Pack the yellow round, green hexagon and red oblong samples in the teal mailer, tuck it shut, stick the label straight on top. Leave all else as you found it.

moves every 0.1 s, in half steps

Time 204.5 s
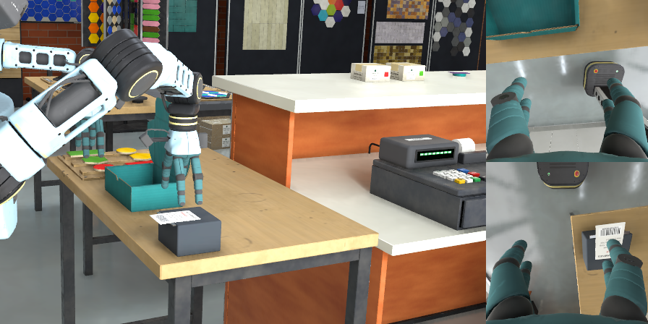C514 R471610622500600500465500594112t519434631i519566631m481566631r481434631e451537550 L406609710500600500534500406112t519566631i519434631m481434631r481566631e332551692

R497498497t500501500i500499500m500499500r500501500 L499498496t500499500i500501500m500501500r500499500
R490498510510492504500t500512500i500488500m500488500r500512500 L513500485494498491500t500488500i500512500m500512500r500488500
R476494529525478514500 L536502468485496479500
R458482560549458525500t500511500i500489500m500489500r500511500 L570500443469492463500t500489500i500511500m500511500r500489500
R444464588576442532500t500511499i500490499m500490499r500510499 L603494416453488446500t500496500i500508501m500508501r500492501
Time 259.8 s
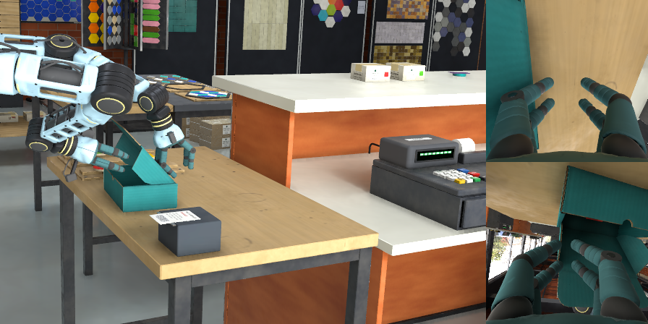C514 R425619716582538543448516584012t519485631i519513631m481515631r481486631e430561650 L462632759534593517583462540038t519527631i519473631m481472632r481527631e374555771

R432450522417454472500r500498500
R440448528415452471500
R450446538414452472500
R461444546414452472500
R473444555414454472500
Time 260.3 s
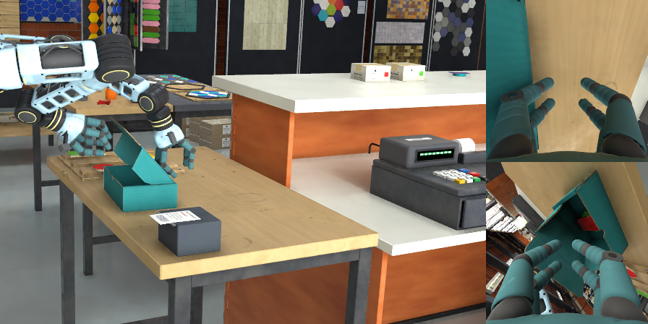C514 R413608724575551542435569532014t519485631i519515631m481515631r481484631e428546663 L462632759534593517583462541038t519527631i519473631m481473632r481527631e374556771

R481444561417454472500
R487448558422458475500
R490454552434462481500
R491466537453472487500
R494480523472484491500
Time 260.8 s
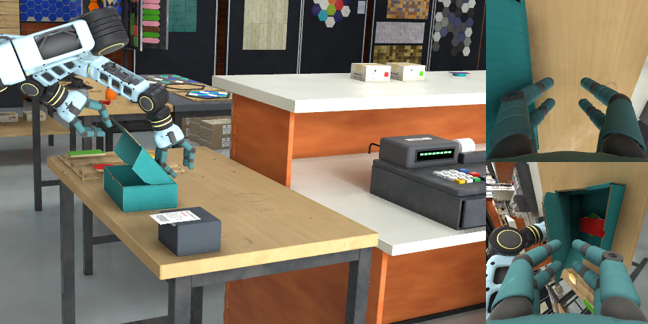C514 R410599734573559535445581478014t519485631i519515631m481515631r481484631e421531670 L462632759534593517583462541038t519527631i519473631m481473632r481527631e374556771

hold
hold
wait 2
R504494501t500504500i500496500m500495500r500504500 L497500497499502499500
R510488507499502501500 L497500497499504499500
R517484512500504503500t500504500i500496500m500495500r500504500 L497500494
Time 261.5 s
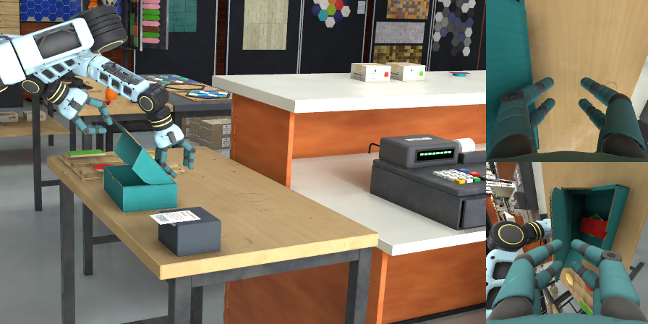C514 R411598735573559535447581475011t519486631i519514631m481513631r481486631e421530671 L462632759534593516584462540038t519527631i519473631m481473632r481527631e373556771

R518484513499506504500t500505500i500496500m500495500r500504500 L497502494500504500500
R520484514500506503500i500496500m500495500r500504500 L497502494501504499500
R518484513499506501500t500505500i500496500m500495500r500504500 L499502493501504499500
R518488513499504501500t500505500i500496500m500496500r500504500 L497502491501504499500i500498501
R517494512499504501500i500496500m500497500r500504500 L497502491501504499500
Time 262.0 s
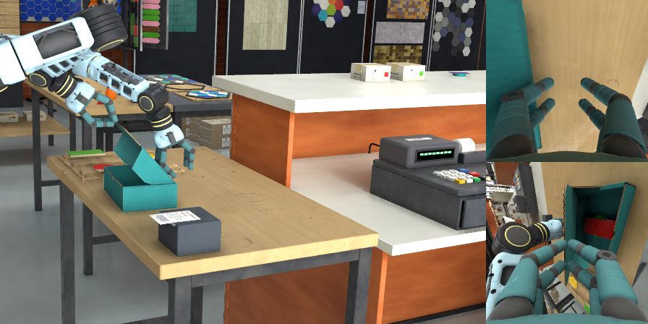C514 R415595738573561531444579476000t519494631i519508631m481506631r481491631e421529669 L462633758534593515585463537038t519527631i519473631m481473632r481527631e374556771

R515500507t500501500i500499500r500501500 L497502491500504497500
R510508504t500504498i500494497m500493497r500506497 L497502494500504497500i500499500
R494520497503500494500i500493497r500506497 L497502494
R483534491504500490500 L496504496
R472546488506500486500t500505498i500492497m500491496r500509496e487518541 L496506496m500499499
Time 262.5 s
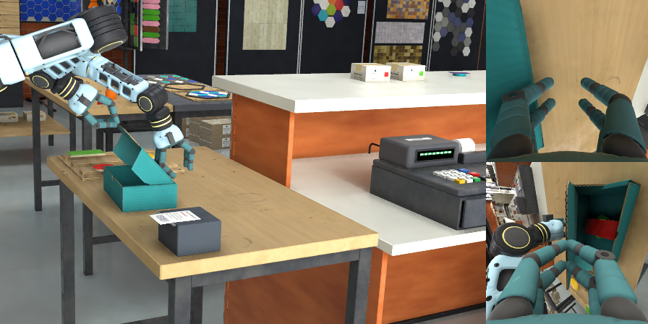C514 R416597739574560531445580477000t519495631i519506630m481504631r481492631e421530671 L461633757535593514586463535038t519527631i519473632m481474632r481527631e373556771

R470552487506500486500 L496506496i500498499
R473558487507500482500m500493497 L497506497m500498499
R479564490510500479500
R487568493512500475500
R494570497512500475500 Lm500496500
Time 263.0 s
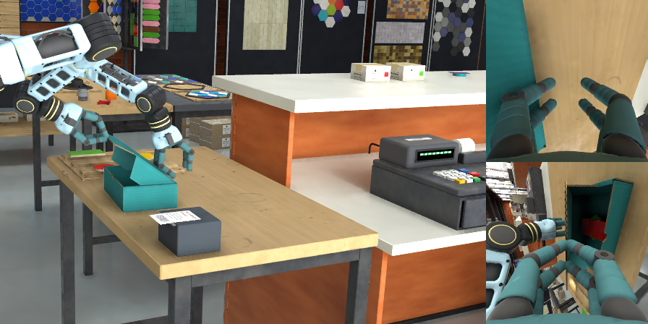C514 R410606736581549533455587481000t519496630i519506631m481503630r481492631e416537682 L461633757535592514586462535035t519527631i519476630m481476630r481527631e373556771

R500568500510500479500 L500502497i500493501m500494501
R504566501507500485500 L500500497500500497500i500491502m500491502
R514562506501500499500 L500498497503500494500i500489502m500490503
R520556506496500513500 L500500497504500493500i500488502m500489503
R520538506496500516500 L499502496503500494500i500487502m500488502
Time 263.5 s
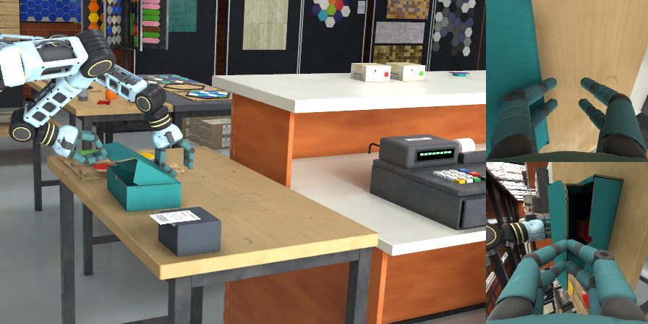C514 R409619736585539535464592485000t519497630i519505631m481504631r481492631e412547690 L462632757537592515585460535034t519527631i519477630m481477630r481527631e373555772

Li500488502m500488502
Ri500495497 Li500488501
Ri500494497 Li500489501m500490501
Li500489501m500490501
L497506497
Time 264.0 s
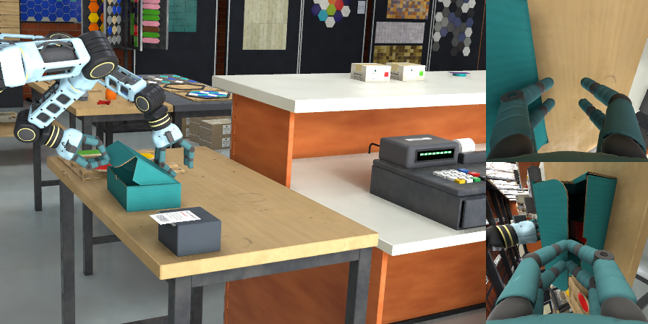C514 R411622737583544534460590483000t519497630i519505630m481504631r481492631e413547688 L462631757538591515584459534038t519527631i519473631m481473631r481527631e373555773

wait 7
Li500491501m500492501
hold
hold
hold
hold
hold
R506508503497500508500 L500504497503500492500
R511516506493502515500 L501500499506500486500
R518522507493502521500 L500500497506500486500m500493500
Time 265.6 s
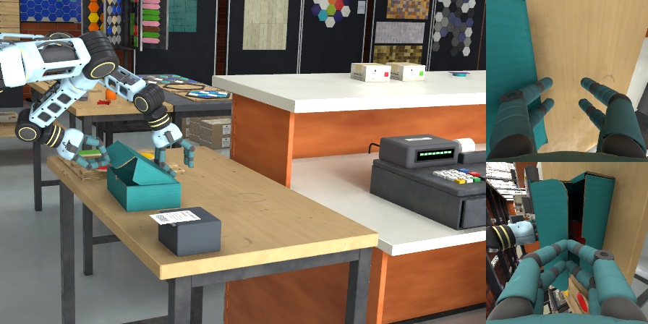C514 R411623737582547533457588482000t519497630i519505630m481504631r481492631e414547687 L462631757541590516583456534040t519527631i519471631m481471632r481527631e373554773

R523522509491500523500r500509496 L496500496504500490500i500493501
R525520509491500525500t500505498i500491496m500490496r500511496 L493500496503500494500i500495501m500496500
R525520509490498524500t500506497i500489495m500489495r500512495 L490498493503500494500e497482503
R523518509490500524500t500507496i500487494m500487494r500513494 L487496493503500492500i500496501m500497500
R520520509491500523500t500509496i500486493m500486493r500514494 L485496493504500490500
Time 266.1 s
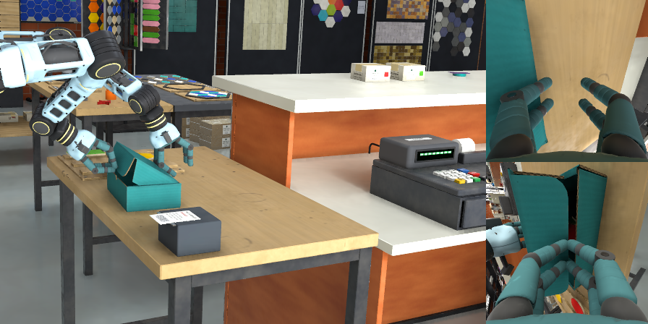C514 R415627739574560530444580477000t519496631i519507631m481504631r481493631e418546681 L462630757545587518581452533040t519527631i519471632m481471631r481527631e372551775

R515522507494500517500t500510495i500484492m500485492r500515493 L483494491507500485500i500496500e493490515
R511526503i500483491m500484491r500516492 L482494493509500480500m500497501e488496522
R507522501t500511494i500482490m500482490r500517491 L485494493510500476500i500496500m500497501
Rt500512494i500481490m500481490r500518491 L486496494512500472500
Ri500480489m500480489r500519490 L486498494512500469500e493506515
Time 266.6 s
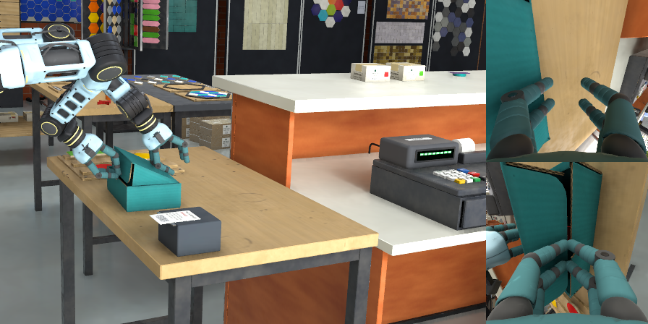C514 R418632740568568528437574474000t519496630i519506631m481504631r481494631e420547679 L459628756557579523573438529039t519527631i519472631m481473631r481527631e370548778

Rt500506497i500489494m500489494r500511495 L486498494512500469500e493520518
Rt500501499i500496498m500496498r500503499 L487502493509500475500m500497500
Ri500497498r500502498 Li500497500
Rt500507497i500489495m500488494r500510495
Rt500517490i500476485m500474483r500523485 Li500497499
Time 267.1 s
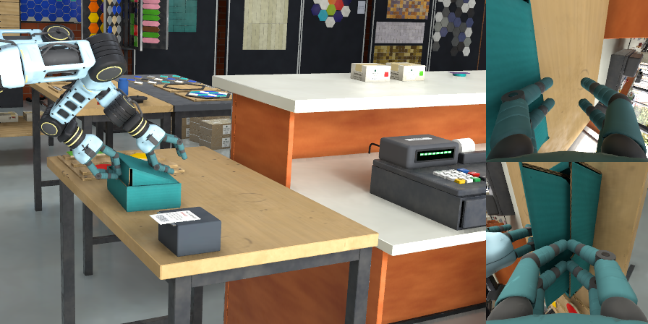C514 R418632740568568528437573474000t519495630i519507631m481505631r481494630e420547679 L458627756567569527564427526039t519527631i519472632m481472632r481527631e369550781

Rt500517490i500474484m500473483r500524485 Lm500497499
Rt500517490i500473483m500472482r500525484
Rt500517490i500472482m500471481r500525484 Lm500497499
R494496489t500519490i500471481m500470480r500527483 L494506497
R481490466t500518490i500472482m500471481r500525484 L494506497501500496500
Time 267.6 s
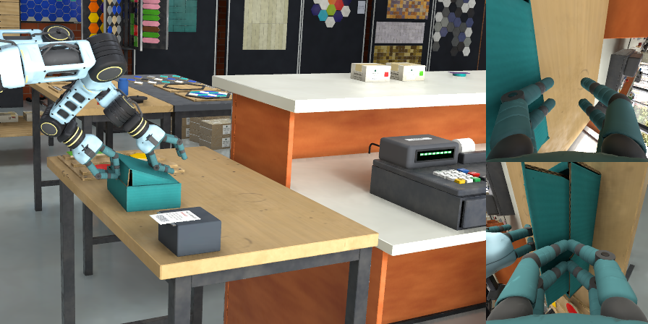C514 R418632739568568528437573474000t519496630i519506630m481505631r481495629e420547679 L458627756567569527564427526038t519527631i519473631m481474631r481527631e369550781

R482486433t500517491i500473483m500472482r500525485e514480472 L493504496504500490500
R498488401t500518490i500472482m500471481r500526483e523468452 L490500496507500482500
R518494379i500471481m500471480r500527482e532468430 L489502494512500475500
R533498367503500494500t500513493i500479488m500478487r500520488e535474418 L489502494513500470500
R540502363504500490500t500506497i500488494m500488494r500510495e539506394 L489504494513502470500i500498500m500498500
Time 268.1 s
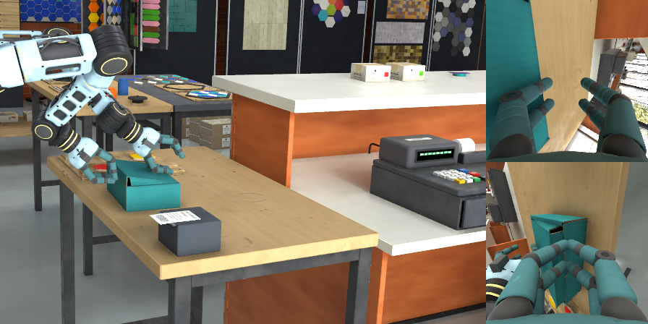C514 R419630718569567529438575475000t519496630i519506630m481504631r481494630e425542669 L457627755576558531554418521039t519527631i519472631m481472631r481527631e369552781

R543504363507498482500t500500499i500497499m500497498r500501499e541532376 L489502494512502472500e497534506
R543506366510498479500i500498499m500497498e539560345 L490504496509500475500e497538506
R541508368510498476500t500500499m500497498e521594290 L492504497509500477500m500498501e494540506
R541508368512498475500e480608240 L494504497506500483500e497532506
R545508363513498473500i500497498e430600216 Li500498501m500499501
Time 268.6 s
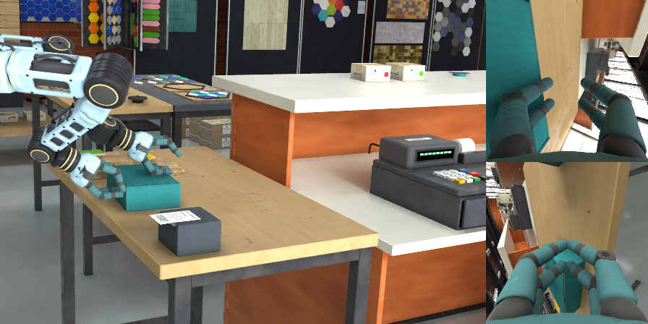C514 R427631694576556534448583479000t519494630i519507631m481505631r481492630e430555634 L456626755583545533542411517039t519527631i519472631m481472631r481527631e368557783

R547506359513498470500e384566233 L497488497500500497500i500498501
R545506360512496469500t500502500e354530271 L497462497499500504500m500499500
R544506362510496470500e342502316 L496444496491500517500i500499500
R543506363510496470500e352482363 L492444494485500537500i500501500m500501500
R541508362510496470500e375472404 L489460489478500552500i500502500
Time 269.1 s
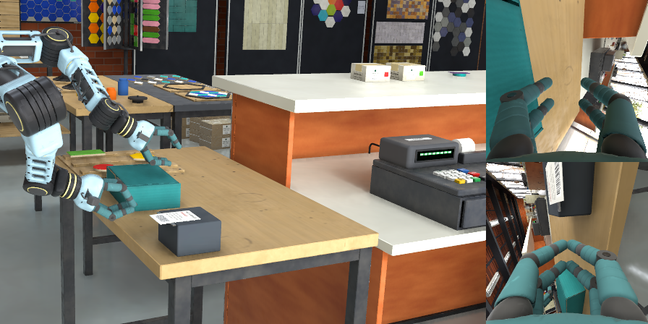C514 R438632664585535540468594487000t519494630i519507630m481505631r481492630e403562588 L455619754577556531552417520040t519527631i519471632m481472631r481527631e367552785

R541508365509496472500t500502499e406470438 L489476486475500561500
R541508373509496475500e441472465 L489486483472500566500e502472490
R537506389509496477500r500502499e471478481 L490490482472500566500e512490478
R525504420507496485500e492486491 L490490482471500568500
R513500453504498490500e499494499 L489492483471500568500
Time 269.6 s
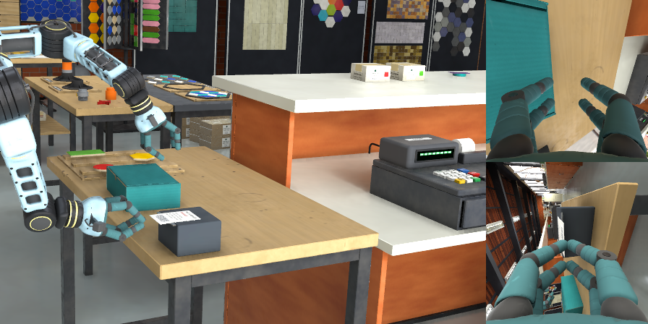C514 R446634640587519545483598492000t519494630i519507630m481505631r481492630e390556580 L453617750543589518582454533038t519527631i519473632m481473632r481527631e368546782

R503498483e503498500 L489492483471500565500
L489494483472500561500
L489494486477502548500
Rr500503499 L490498487484502535500
hold
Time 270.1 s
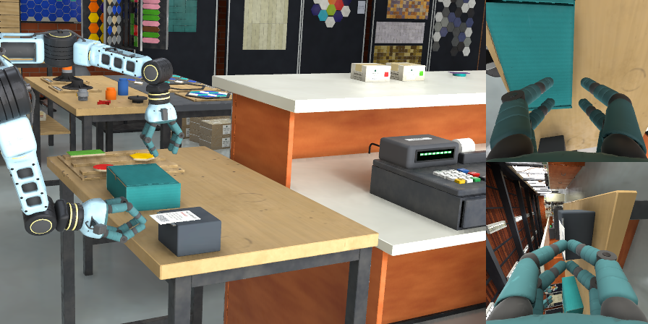C514 R446634639588517545484598492000t519494630i519507630m481505631r481492630e390556580 L451617747507600503593492537038t519527631i519473632m481473632r481527631e374551771

L494498497497500508500
hold
hold
L497500503
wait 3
L496498501
hold
R497498503
